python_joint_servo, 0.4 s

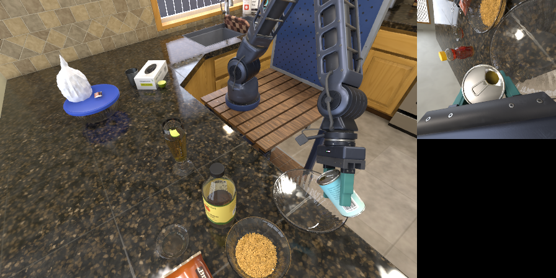R joints -101 25 -39 112 -15 6 -61, 463 630 1080, 48 52 -70, -35 -62 -70, 54. Camera 826 694 1543, -35 -63 -70, -83 55 -8
arm.servo_j([-1.770, 0.437, -0.677, 1.949, -0.257, 0.107, -1.073])
arm.gripper.move(0.054)

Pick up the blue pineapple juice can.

arm.servo_j([-1.772, 0.437, -0.685, 1.984, -0.237, -0.006, -1.046])
arm.gripper.move(0.044)
